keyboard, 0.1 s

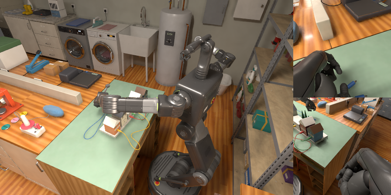R 349 733 1420, -6 91 -41, -99 0 15, 0, tips 21 44 80, 18 48 125, 6 44 74, -10 40 66, -23 39 60. L -322 920 1049, 27 88 40, 92 -11 -38, 11, tips 17 -28 106, 18 -66 108, 6 -43 74, -10 -40 66, -22 -39 60. Base. Camera 1865, 1 63 78, 100 -2 0

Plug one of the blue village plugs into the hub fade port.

L> a1 f6 w1
